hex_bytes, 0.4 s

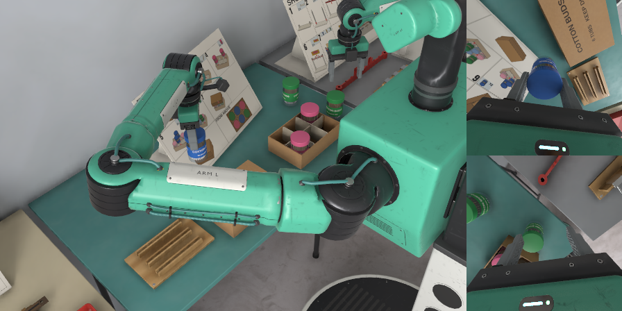R 292 900 1302, 0 100 -1, 99 0 11, 78. L -158 838 970, 1 100 -1, 7 -1 -100, 55. Base. Camera 1028, -4 68 73, 100 7 0

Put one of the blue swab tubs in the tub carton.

8048038038008008004A0C4D67C8037F67F28368DD800800800
